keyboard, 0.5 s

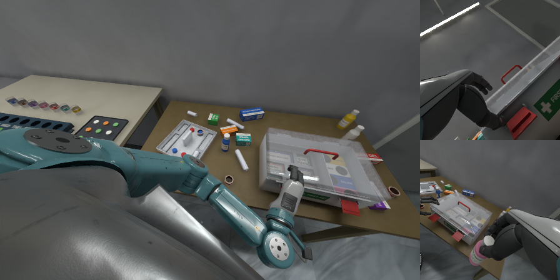R 615 249 26, -36 93 -2, 11 6 99, 20, tips 15 28 124, 21 63 126, 3 64 126. L 266 456 195, 37 63 68, -30 78 -55, 66, tips 15 -6 124, 21 -87 125, 4 -87 125. Base. Camera 593, 0 77 64, 100 0 0

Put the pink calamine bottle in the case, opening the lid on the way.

R> x15 L> f5
